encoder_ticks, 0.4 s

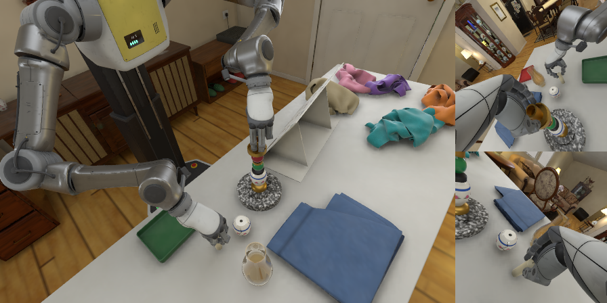R joints 12 49 -34 103 25 -53 38, 594 -366 864, 0 0 -100, 99 10 0, 14, tips 16 33 134, 25 62 135, 6 64 135, -11 47 61. L joints 74 27 -82 99 54 -49 39, 614 -125 1033, -1 1 -100, -53 85 2, 34, tips 15 -26 134, 26 -76 136, 7 -76 135, -11 -43 69. Torso joints 865. Camera 848 -564 1492, -44 56 -70, 85 51 -12
2181,2606,1665,3222,2332,1445,2478,14,16,33,134,25,62,135,6,64,135,-11,47,61,2892,2354,1110,3173,2660,1485,2493,34,15,-26,134,26,-76,136,7,-76,135,-11,-43,69,865

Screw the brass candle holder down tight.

2181,2607,1665,3223,2332,1444,2478,0,13,41,132,25,58,134,6,61,134,-11,47,61,2827,2232,1162,3166,2406,1064,3063,34,15,-25,134,26,-75,135,7,-76,136,-11,-43,71,864
